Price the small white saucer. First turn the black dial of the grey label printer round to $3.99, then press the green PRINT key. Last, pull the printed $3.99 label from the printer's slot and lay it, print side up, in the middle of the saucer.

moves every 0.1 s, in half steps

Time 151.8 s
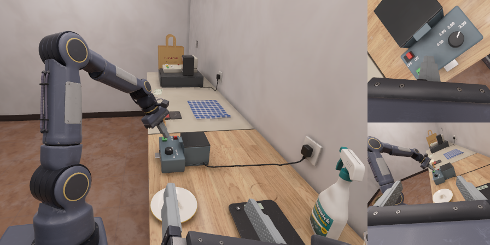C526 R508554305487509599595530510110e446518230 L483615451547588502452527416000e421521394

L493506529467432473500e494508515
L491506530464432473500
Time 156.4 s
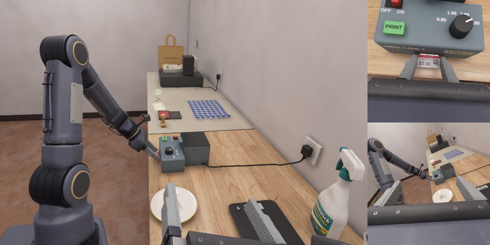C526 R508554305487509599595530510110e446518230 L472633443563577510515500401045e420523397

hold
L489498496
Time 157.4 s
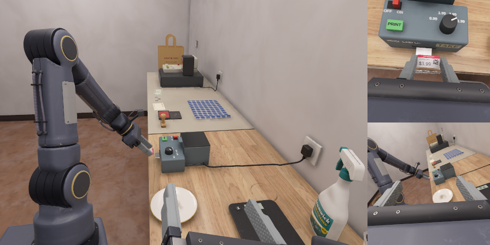C526 R508554304487509599595530510110e446518230 L467626439563577510515500401045e417519388

hold
L508484478500504500500
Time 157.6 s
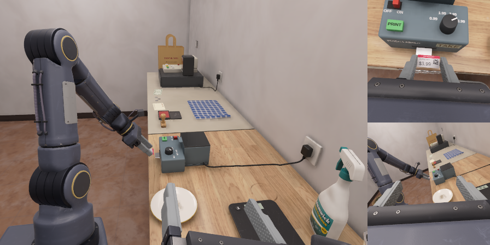C526 R508554305487509599595530509110e446518230 L467626439563577509515500401045e417519388

L517468452501508502500
L531456422501516504500
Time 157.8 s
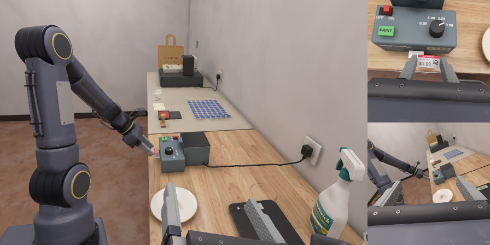C526 R508554305487509599595530510110e445518230 L470622433562578507511501401045e416517383

L541454399501524507500
L546470384500532510500e481488433
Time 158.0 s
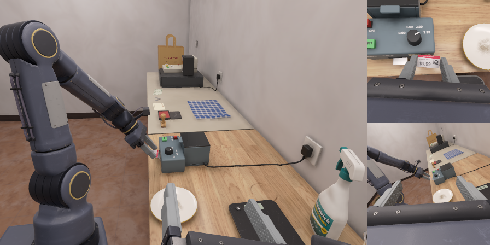C526 R508554304487509599595530510110e446518230 L475617421560580501501501400045e413515374

L548494377499538511500
L547514381499536511500
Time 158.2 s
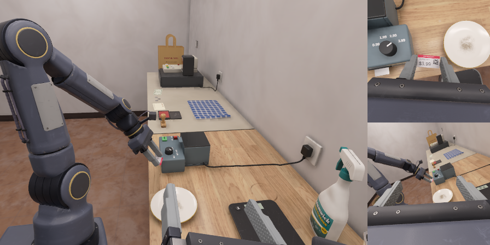C526 R508554304487509599595530510110e446518230 L480618407556582493486501401045e412514370

L546526384499532508500
L542534395499522506500
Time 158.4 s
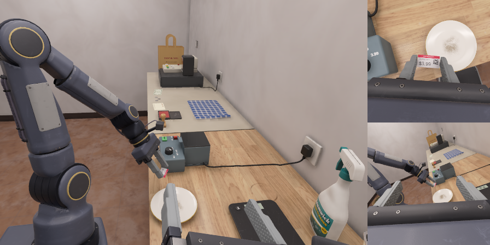C526 R508554304487509599595530510110e445518230 L485621396553584488476500403045e411515371

L539538403500516503500
L532532419500512503500
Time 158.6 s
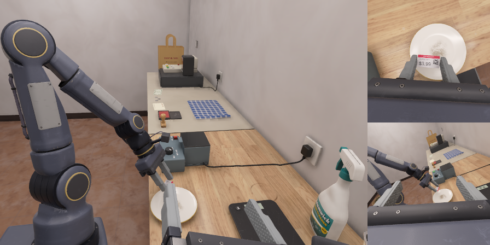C526 R508554304487509599595530509110e445518230 L489625385551585485471500404045e412515375

L522522445
L511512470500504500500
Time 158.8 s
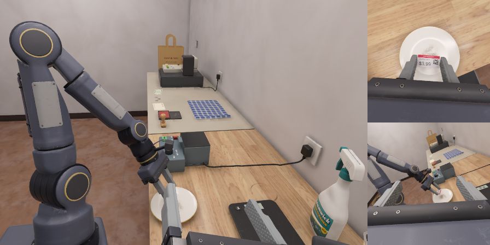C526 R508554304487509599595530509110e445518230 L491627380550585484469500405045e414516380

L502502490
hold
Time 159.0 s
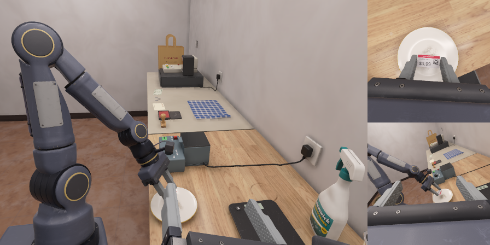C526 R508554304487509599595530509110e445518230 L491628380550585484469500405045e414516381

hold
L506520498
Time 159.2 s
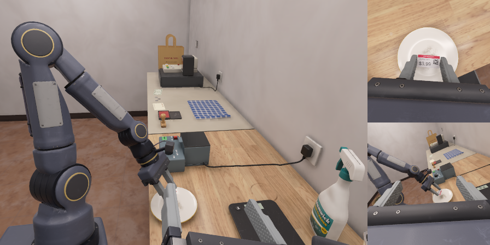C526 R508554304487509599595530510110e445518230 L492628380550585484469500405045e414516381

L513538494
L512538495
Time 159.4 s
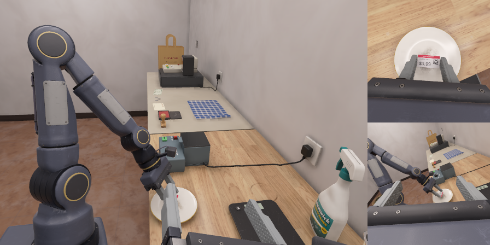C526 R508554304487509599595530509110e445518230 L493633379550585483468500405045e418519388

L507530496
L503522497
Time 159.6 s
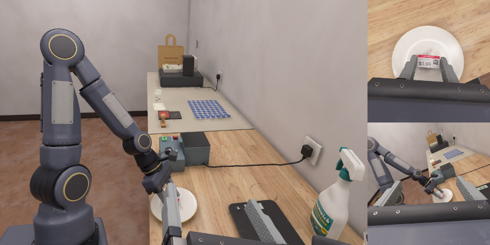C526 R508554304487509599595530509110e446518230 L494636379550585484468500405045e421521393

L499516498
L497508500
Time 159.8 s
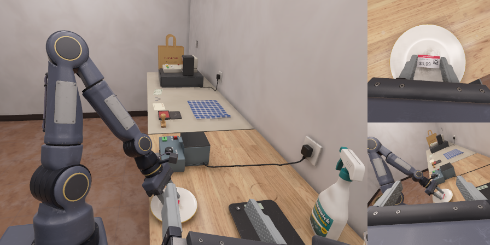C526 R508554304487509599595530509110e446518230 L494637379550585484469500405045e422522395

hold
hold
L499498498500500500509
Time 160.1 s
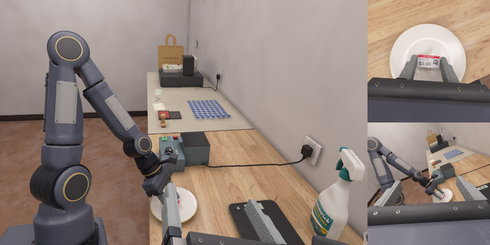C526 R508554304487509599595530510110e446518230 L494637379550585484469500405045e423522396

hold
hold
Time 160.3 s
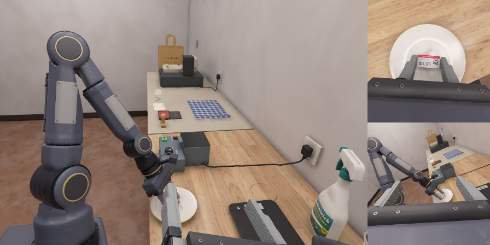C526 R508554304487509599595530510110e446518230 L494637379550585484468500405046e423522396

hold
L496496501
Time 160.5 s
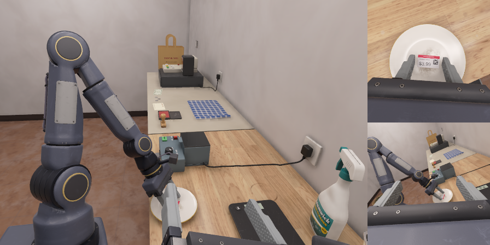C526 R508554304487509599595530510110e446518230 L494637379550585484469500405054e423522396

L493484501
L487464503500498500508
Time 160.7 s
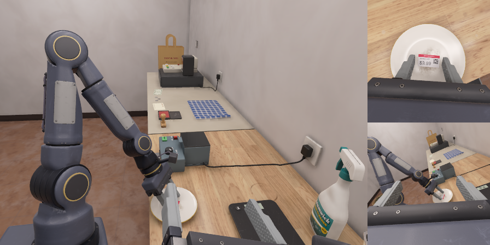C526 R508554305487509599595530510110e446518230 L494636379550585484469500405054e421521394

L481434505
L477412506500500500508e444460357
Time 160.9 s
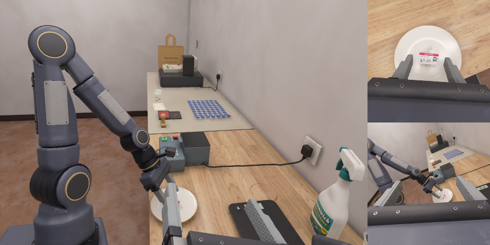C526 R508554305487509599595530510110e446518230 L492630380550585484470500405062e416517384

L478408505e453474352
L480418504
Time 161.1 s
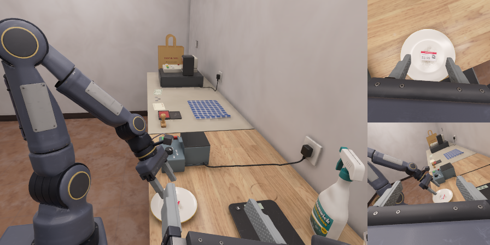C526 R508554304487509599595530510110e446518230 L490620380550585484469500405070e410514367

L487452503
L494484502
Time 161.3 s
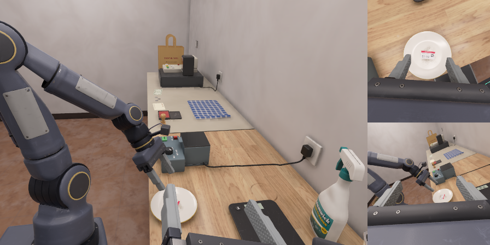C526 R508554304487509599595530510110e446518230 L488614380550585484469500405070e407514359

hold
L500500500
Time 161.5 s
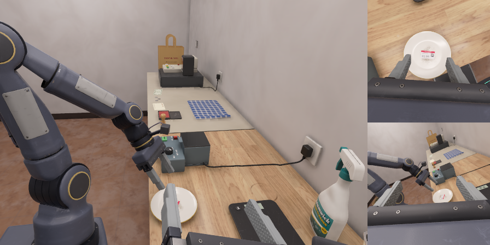C526 R508554304487509599595530510110e446518230 L488614381550585484469500405070e407514359

hold
hold
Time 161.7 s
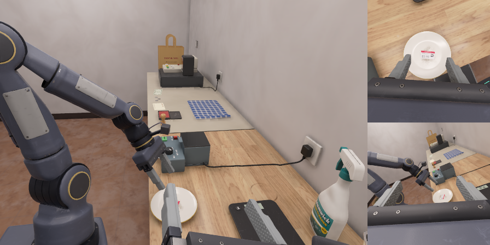C526 R508554304487509599595530510110e446518230 L488614381550585484469500405070e407514359

hold
hold
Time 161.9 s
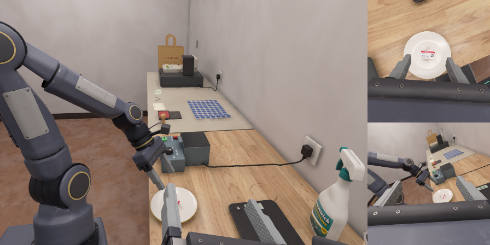C526 R508554304487509599595530510110e446518230 L488614381550585484469500405070e407514359

hold
hold
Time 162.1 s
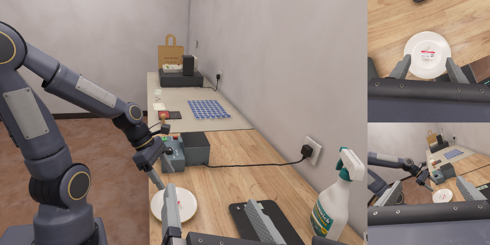C526 R508554304487509599595530510110e446518230 L488614381550585484469500405070e407514359

hold
hold
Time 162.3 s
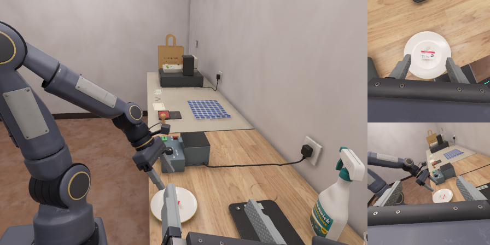C526 R508554304487509599595530510110e446518230 L488614381550585484469500405070e407514359

done
